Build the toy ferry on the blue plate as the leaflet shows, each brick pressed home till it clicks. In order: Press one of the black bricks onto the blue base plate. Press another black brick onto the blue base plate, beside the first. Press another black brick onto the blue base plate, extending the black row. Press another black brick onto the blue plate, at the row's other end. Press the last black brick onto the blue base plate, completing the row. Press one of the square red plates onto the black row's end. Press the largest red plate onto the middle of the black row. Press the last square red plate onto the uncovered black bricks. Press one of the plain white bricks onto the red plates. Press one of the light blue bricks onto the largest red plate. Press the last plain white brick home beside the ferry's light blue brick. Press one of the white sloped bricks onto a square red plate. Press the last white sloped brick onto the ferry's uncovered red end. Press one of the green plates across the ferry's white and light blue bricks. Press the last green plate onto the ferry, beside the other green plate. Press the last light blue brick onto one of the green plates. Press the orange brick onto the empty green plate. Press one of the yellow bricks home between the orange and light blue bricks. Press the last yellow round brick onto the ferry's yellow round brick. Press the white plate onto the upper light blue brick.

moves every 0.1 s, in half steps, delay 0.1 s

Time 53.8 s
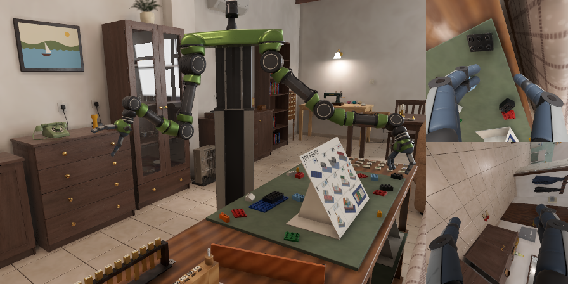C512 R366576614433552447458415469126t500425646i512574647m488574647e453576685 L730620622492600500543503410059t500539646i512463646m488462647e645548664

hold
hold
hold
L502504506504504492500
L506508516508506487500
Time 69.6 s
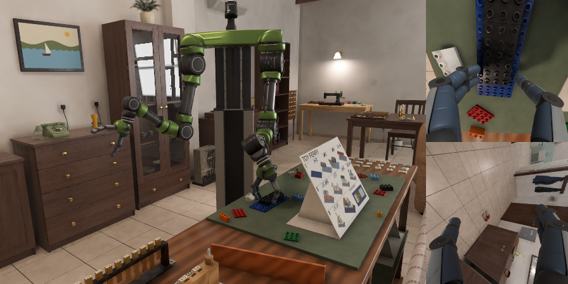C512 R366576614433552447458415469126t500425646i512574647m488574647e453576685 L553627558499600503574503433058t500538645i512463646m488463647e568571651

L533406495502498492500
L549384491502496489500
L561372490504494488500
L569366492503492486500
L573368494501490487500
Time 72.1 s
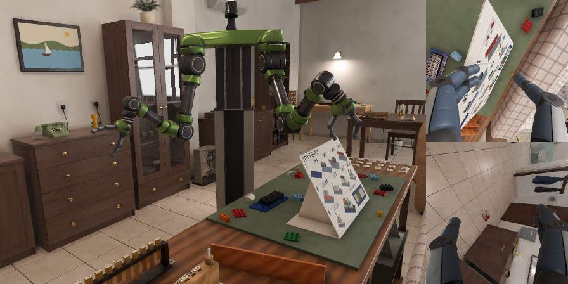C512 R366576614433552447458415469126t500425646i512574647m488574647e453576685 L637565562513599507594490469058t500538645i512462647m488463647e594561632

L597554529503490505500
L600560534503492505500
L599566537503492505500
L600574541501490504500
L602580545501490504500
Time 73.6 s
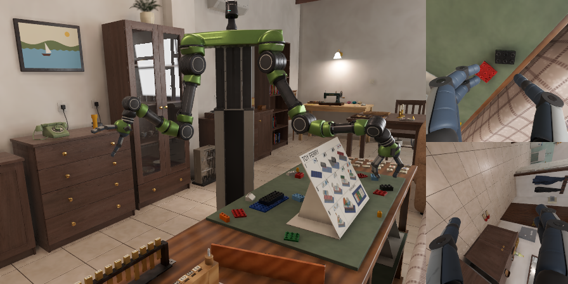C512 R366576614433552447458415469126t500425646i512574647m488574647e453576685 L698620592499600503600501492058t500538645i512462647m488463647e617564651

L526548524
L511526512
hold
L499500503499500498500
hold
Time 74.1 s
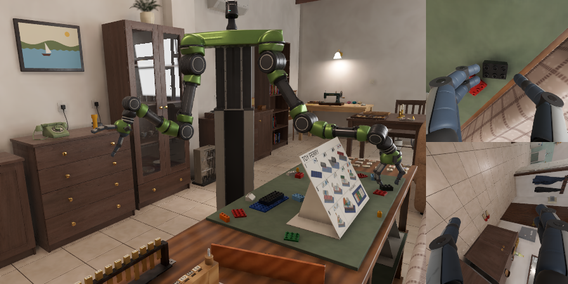C512 R366576614433552447458415469126t500425646i512574647m488574647e453576685 L701626595499600501600501494058t500538645i512462647m488463647e619563652

hold
L499498503
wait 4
L497498502
hold
hold
hold
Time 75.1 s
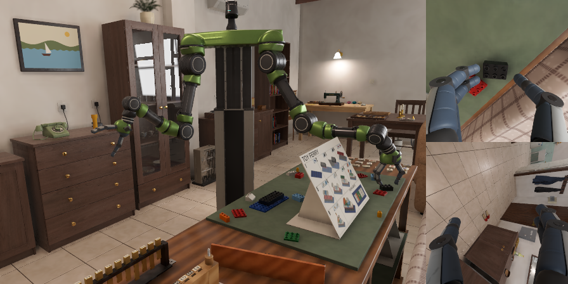C512 R366576614433552447458415469126t500425646i512574647m488574647e453576685 L701626595499600501600501494058t500538645i512462647m488463647e618563652

L495506503499498498500
L492516506
L492524506499498498500
L495524503
L498516501
hold
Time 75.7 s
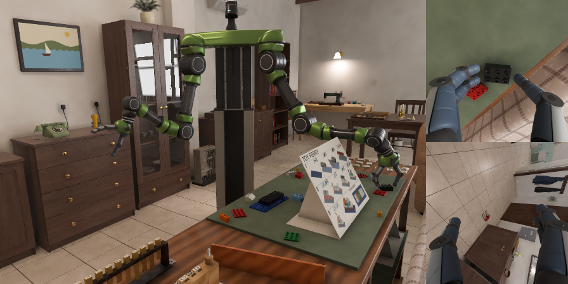C512 R366576614433552447458415469126t500425646i512574647m488574647e453576685 L700630596500600500600500495058t500538645i512462647m488463647e617564652

hold
Lt500496501i500504500m500504500
Lt500495501i500505500m500505500
Lt500495500i500505500m500505500
Lt500495500i500505500m500505500
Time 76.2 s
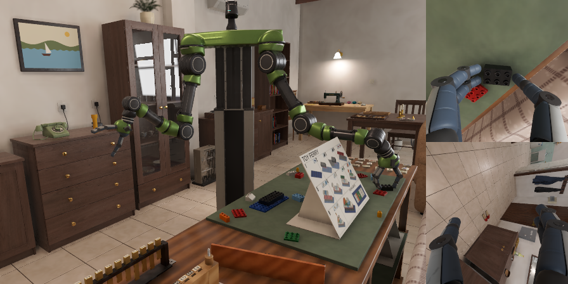C512 R366576614433552447458415469126t500425646i512574647m488574647e453576685 L700631596500600500600500495051t500534646i512466647m488467647e617564652

Lt500494500i500506500m500506500
Li500506500m500506500
Lt500499500i500502500m500501500
Lt500490497i500508498m500508498
Lt500479493i500515496m500516496
Lt500471489i500522493m500522493
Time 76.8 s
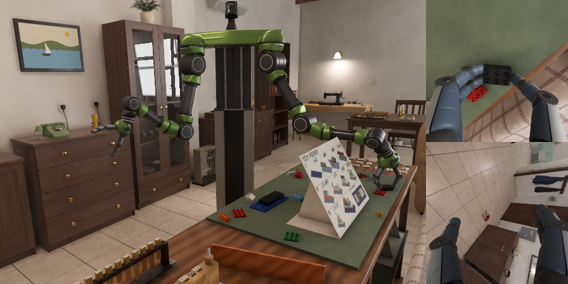C512 R366576614433552447458415469126t500425646i512574647m488574647e453576685 L700631596500600500600500495042t500530645i512470647m488470647e617564652

Lt500473490
Li500523493m500523493
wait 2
L499478503
L497458502
L477428501504506499500
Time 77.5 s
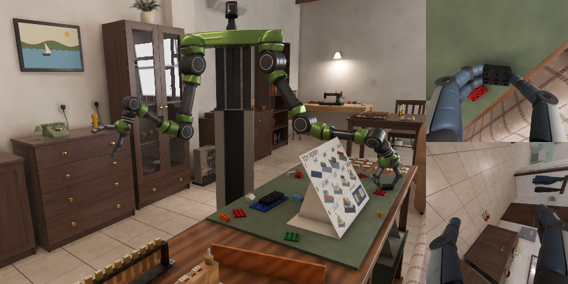C512 R366576614433552447458415469126t500425646i512574647m488574647e453576685 L700628596500600500600500495041t500529645i512470647m488470647e617564653

L453410498512516499500
L427392499519524499500
L412384499521528498500
L401382504521530498500
L394384506521528498500
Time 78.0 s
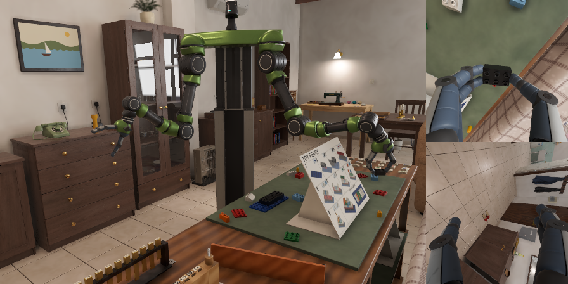C512 R366576614433552447458415469126t500425646i512574647m488574647e453576685 L688609595502600509598499482041t500529645i512470647m488470647e611567654

L389390510518526498500
L384396510516524499500
L385406512513520498500
L389416514511516498500
L398430513
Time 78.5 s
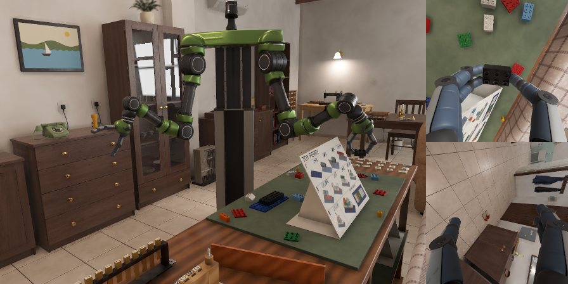C512 R366576614433552447458415469126t500425646i512574647m488574647e453576685 L662585598508598520593500463041t500529645i512470647m488470647e599572656

L406442510503504498500
L410452512502498499500
L407458516502496499500
L407464526502496499500
L406470532503496498500
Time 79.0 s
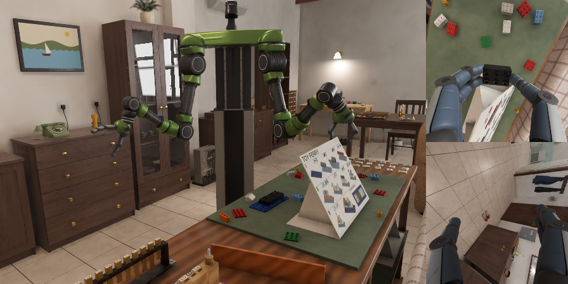C512 R366576614433552447458415469126t500425646i512574647m488574647e453576685 L642575601511597521593498463041t500529645i512470647m488470647e592573657

L401478528504500499500
L397484519503506501500
L395492501501512502500
L395500486501516502500
L394512468501520504500
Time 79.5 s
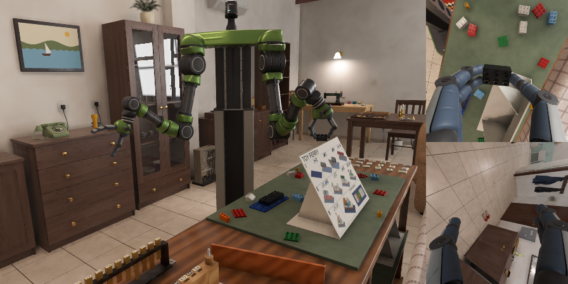C512 R366576614433552447458415469126t500425646i512574647m488574647e453576685 L621571603513597522591498458041t500529645i512470647m488470647e584575661

L393526456500522507500
L394536443498522508500
L397544436497520507500
L397552429496518508500
L396562423496516508500
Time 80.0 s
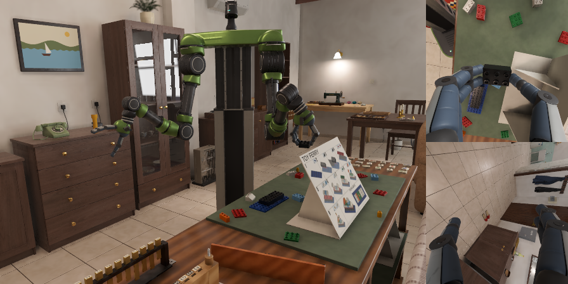C512 R366576614433552447458415469126t500425646i512574647m488574647e453576685 L598579591512597520583501445041t500529645i512470647m488470647e579575660

L395568419494514509500
L395572416492512510500
L397574415489510509500
L400576415489510509500
L401580417488508511500
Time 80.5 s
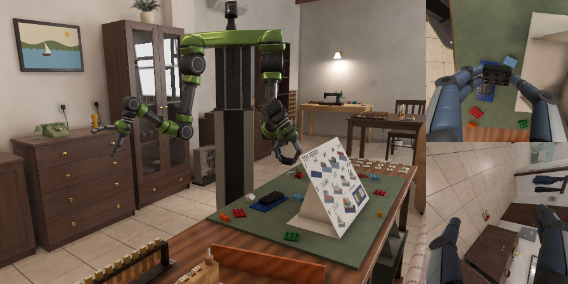C512 R366576614433552447458415469126t500425646i512574647m488574647e453576685 L575594573508599514578503437041t500529645i512470647m488470647e573573654

L402582419488506511500
L402586422486504512500
L404586425483502511500
L413582435485502510500
L428576447485502510500
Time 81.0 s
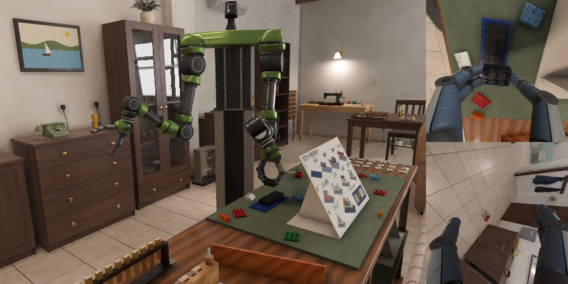C512 R366576614433552447458415469126t500425646i512574647m488574647e453576685 L554613556502600506575502434041t500529645i512470647m488470647e567569646

L451562466
L473548482
L491526494
L500512500
hold
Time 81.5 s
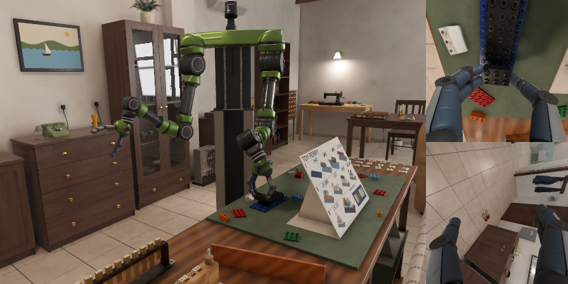C512 R366576614433552447458415469126t500425646i512574647m488574647e453576685 L547622552499600502575502434041t500529645i512470647m488470647e564567644

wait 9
L504500502
Lt500475491i500523492m500524492
hold
L503498501
hold
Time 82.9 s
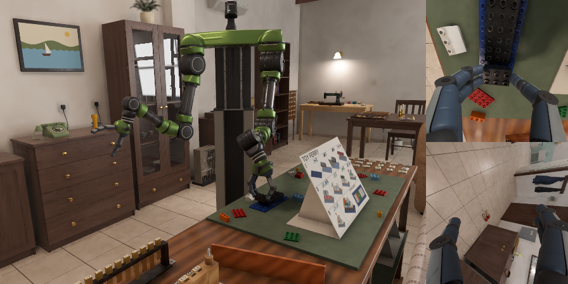C512 R366576614433552447458415469126t500425646i512574647m488574647e453576685 L547622552499600502575502434041t500529645i512471646m488471646e565568644

hold
L501504502
L501512502
L501518502501500502500
L502522503
L502520503
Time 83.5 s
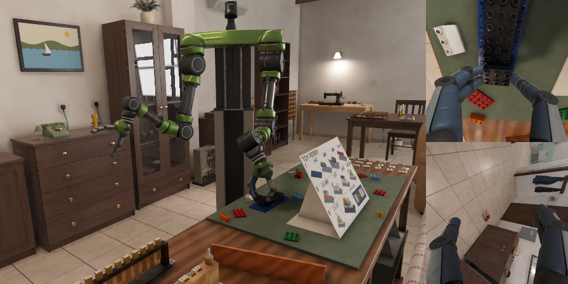C512 R366576614433552447458415469126t500425646i512574647m488574647e453576685 L547625551499600502575502434041t500529645i512471646m488471646e565568644

L503520505
L503516505
L504512502
L504506502
L502502503
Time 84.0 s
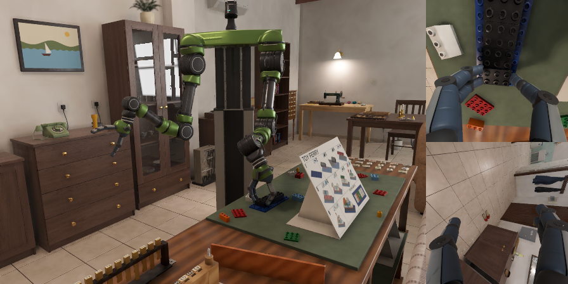C512 R366576614433552447458415469126t500425646i512574647m488574647e453576685 L548629552498600502575503434041t500529645i512471646m488471646e565568644

L500500507
hold
L501500504
L503502501
L502506499
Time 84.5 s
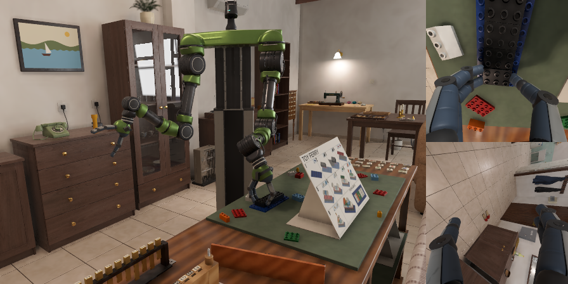C512 R366576614433552447458415469126t500425646i512574647m488574647e453576685 L547629552498600502575503434041t500529645i512471646m488471646e565568644

L502512499
L503516501
L502522503
L502526503
L502528503
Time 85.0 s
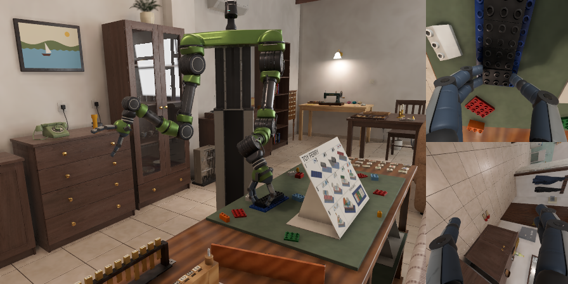C512 R366576615433552447458415469126t500425646i512574647m488574647e453576685 L547630552498600502575502434041t500528644i512470646m488470646e565568644

L502526503500500500500t500474491i500522494m500522494
hold
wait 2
L501510502
L503498501t500480494i500517496m500517496
L502496499t500493498i500506499m500506499
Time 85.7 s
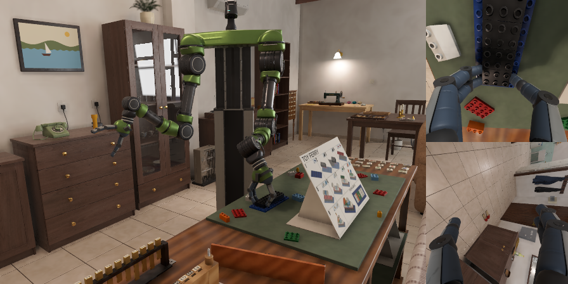C512 R366576615433552447458415469126t500425646i512574647m488574647e453576685 L547630552498600501575502433041t500528644i512470646m488470646e565568644

L500496500t500501500i500499500m500499500
Lt500502500i500499500m500499500
Lt500503500i500497500m500497500
Lt500504500i500496500m500496500
Lt500507501i500495500m500495500
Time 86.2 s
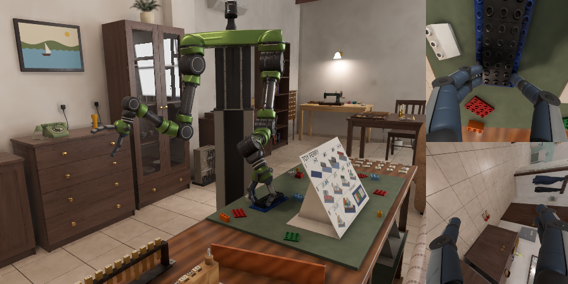C512 R366576614433552447458415469126t500425646i512574647m488574647e453576685 L547630552498600502575502434047t500532644i512467646m488467646e565568644

hold
hold
hold
hold
L504498502
L504496502
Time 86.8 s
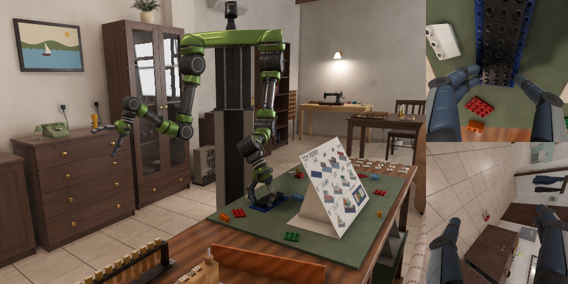C512 R366576614433552447458415469126t500425646i512574647m488574647e453576685 L547630552498600502575502434057t500538645i512463646m488463646e565568644

L504486502
L501476502
L501468502
L501470502
L501478502
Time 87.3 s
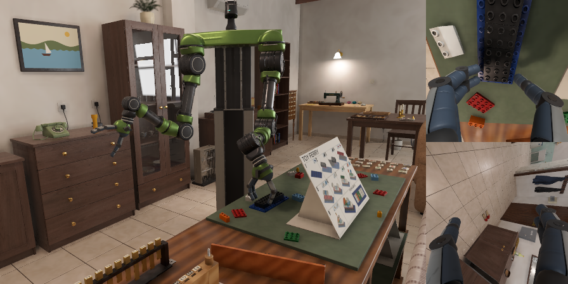C512 R366576614433552447458415469126t500425646i512574647m488574647e453576685 L547625552498600502575502434057t500538645i512463646m488463646e565568644

hold
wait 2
Lt500501501i500499501
Lt500506502i500494502m500494502
Lt500518503i500483503m500482503
Lt500529501i500473501m500475502
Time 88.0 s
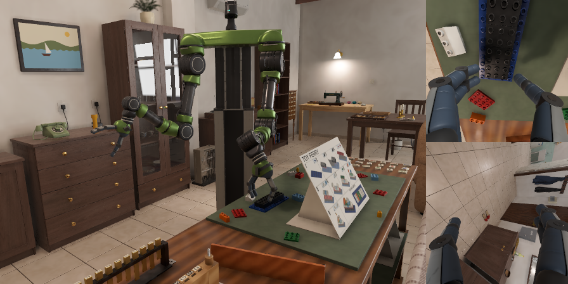C512 R366576614433552447458415469126t500425646i512574647m488574647e453576685 L547624552498600502575502434061t500539646i512461647m488462647e565568644

Lt500529499i500473499m500470499
Lt500521497i500479497m500478497
Lt500511498i500487498
hold
hold
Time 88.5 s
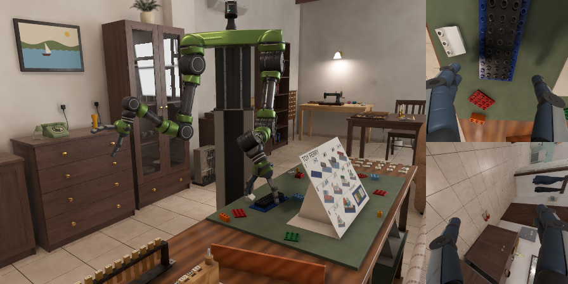C512 R366576614433552447458415469126t500425646i512574647m488574647e453576685 L547624552498600502575502434126t500574646i512427647m488427647e565568644

L508480502501498497500m500499500
L516460502501494494500t500496500i500505500m500505500
L526426499502488492500t500488500i500513500m500513500
L536402500502482489500
L547378502501476487500t500490499i500510499m500511499
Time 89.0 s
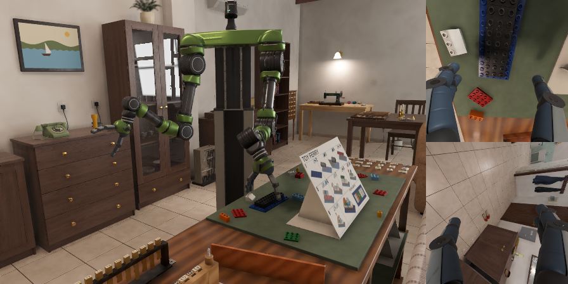C512 R366576614433552447458415469126t500425646i512574647m488574647e453576685 L550616552502600502578500437116t500568646i512434647m488435647e565567643

L555364504500472486500t500490499i500510499m500512500
L563358504498468487500t500489500i500511500m500512500
L568360505497468488500t500488500i500512500m500513500
L573372504493468490500t500488500i500513498m500512496
L575386505494468492500t500489496i500512494m500512491
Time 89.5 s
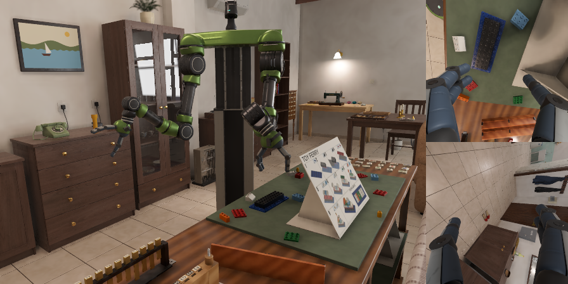C512 R366576614433552447458415469126t500425646i512574647m488574647e453576685 L562588552510599502589492455083t500552646i512450647m488452646e565564636

L576406502494472494500t500488491i500513489m500508492
L575422500495476496500t500491490i500506493m500505493
L575438498495480496500t500495493i500504493m500503494
L580446497496480498500t500498497i500499500m500500499
L593452495494480499500t500495500i500504498m500504499
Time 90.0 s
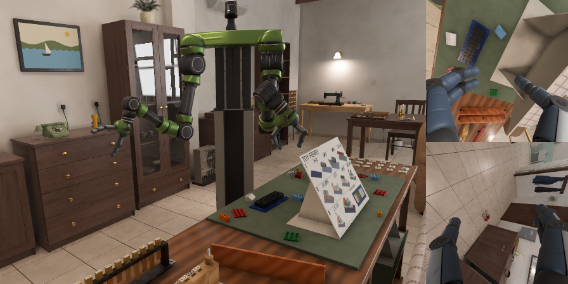C512 R366576614433552447458415469126t500425646i512574647m488574647e453576685 L577571552513599500595487471056t500537636i512464637m488464636e568561631

L612456495496478501500t500498497i500501498m500501499
L630466497495474503500t500496499i500504499m500504499
L640474497495470503500t500492497i500506499m500506498
L644488502494468506500t500501498i500499499m500499499
L639498506494466506500t500503499
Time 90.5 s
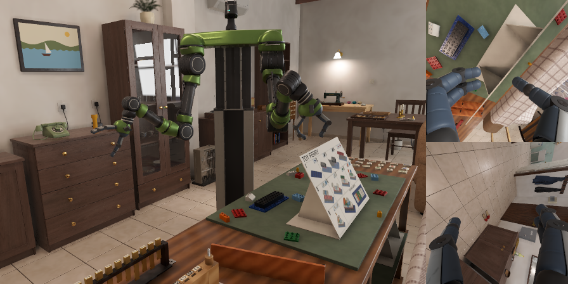C512 R366576614433552447458415469126t500425646i512574647m488574647e453576685 L600562551512599499599488489047t500532634i512468635m488468635e578557625

L626510512496468508500m500496500
L609518516497470507500i500498500
L593526517499474506500
L584530518498476504500
L585538520499476506500
